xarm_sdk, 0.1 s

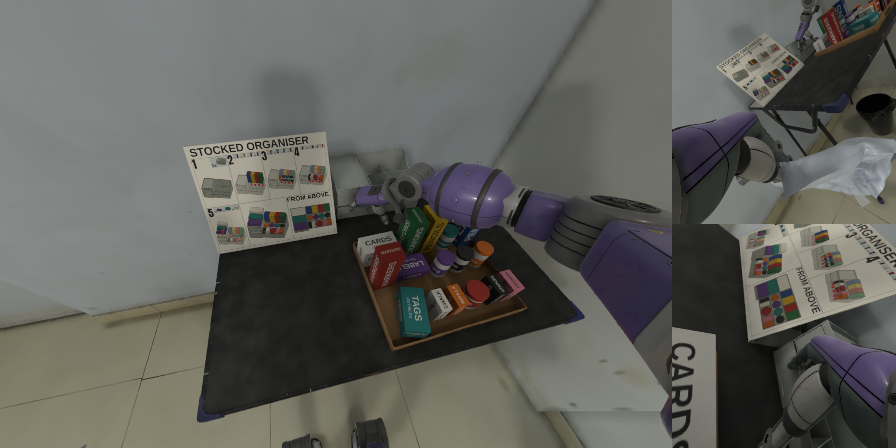R 601 -199 803, 19 -16 -97, 61 79 -1, 70, tips 15 -11 123, 15 105 124, 6 44 74, -10 40 66. L 148 432 805, 18 -10 -98, -85 49 -21, 0, tips 12 -43 125, 25 -47 125, 6 -53 127, -10 -43 56. Base. Head -11 50. Camera 158 -14 1319, 63 -12 -77, -18 -98 0
right.set_servo_cartesian([600.9, -199.2, 803.5, -179.5, 14.1, 142.3])
right.set_gripper_position(620)
right.move_thumb(14.9, -10.7, 123.5)
right.move_index(14.9, 105.2, 123.6)
right.move_middle(6.1, 43.5, 74.2)
right.move_ring(-10.3, 39.9, 66.4)
left.set_servo_cartesian([148.4, 432.5, 804.6, -168.0, 0.2, -120.2])
left.set_gripper_position(0)
left.move_thumb(11.6, -43.3, 125.2)
left.move_index(24.6, -46.9, 124.6)
left.move_middle(6.3, -52.7, 127.2)
left.move_ring(-10.0, -42.8, 56.1)
base.move(0.0, 0.0, 0.0)
head.move(-10.6, 50.0)

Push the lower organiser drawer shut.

right.set_servo_cartesian([608.6, -198.5, 804.5, -179.6, 14.3, 142.1])
right.set_gripper_position(645)
right.move_thumb(14.8, -10.0, 123.9)
right.move_index(13.4, 111.1, 120.8)
right.move_middle(6.4, 43.3, 74.7)
right.move_ring(-10.3, 39.9, 66.3)
left.set_servo_cartesian([148.7, 432.5, 804.5, -168.0, 0.2, -120.1])
left.move_thumb(18.2, -75.8, 110.6)
left.move_index(18.8, -33.9, 118.6)
left.move_middle(4.3, -34.8, 117.3)
left.move_ring(-10.0, -42.1, 55.8)
base.move(0.0, -0.1, 0.0)
